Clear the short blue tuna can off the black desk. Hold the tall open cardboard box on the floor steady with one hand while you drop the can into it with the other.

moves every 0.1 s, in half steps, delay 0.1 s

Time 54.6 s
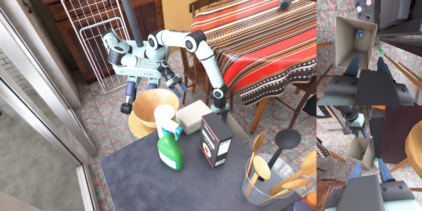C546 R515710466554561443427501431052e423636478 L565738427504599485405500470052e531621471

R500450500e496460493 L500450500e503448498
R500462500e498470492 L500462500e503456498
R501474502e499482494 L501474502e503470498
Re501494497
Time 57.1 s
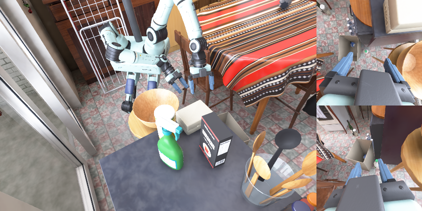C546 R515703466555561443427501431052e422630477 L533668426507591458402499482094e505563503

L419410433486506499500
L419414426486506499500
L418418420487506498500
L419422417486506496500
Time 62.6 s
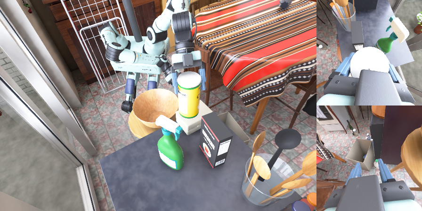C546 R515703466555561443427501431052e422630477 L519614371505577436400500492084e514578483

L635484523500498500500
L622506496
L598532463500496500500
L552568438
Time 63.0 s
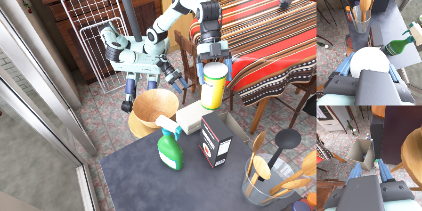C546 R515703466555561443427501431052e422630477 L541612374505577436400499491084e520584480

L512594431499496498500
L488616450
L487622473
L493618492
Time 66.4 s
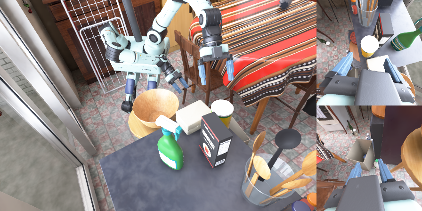C546 R515703466555561443427501431052e422630477 L541621385507577436401499489094e517572495

done
